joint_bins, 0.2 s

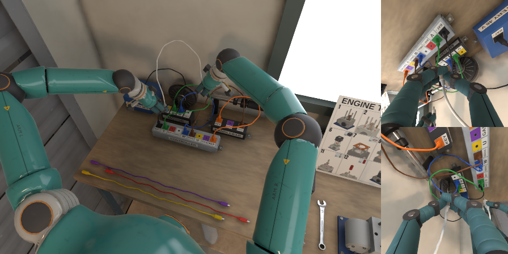R joints 133 35 -102 60 122 -54 -112, 669 60 1030, 33 39 -86, -91 38 -17, 0, tips 0 -4 142, 12 2 144, -12 16 148. L joints 136 79 -115 110 -87 43 102, 582 204 973, 46 -24 -85, 69 70 17, 0, tips 0 5 143, 12 -1 144, -12 -15 147. Torso joints 416. Base. Camera 5 -138 1685, 57 22 -79, 34 -94 -2

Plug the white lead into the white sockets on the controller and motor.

118 106 125 109 126 136 129 1 128 132 125 128 125 126 128 125 126 125 114 123 131 111 119 153 0 128 128 128 128 128 128 128 128 128 128 128 128 128
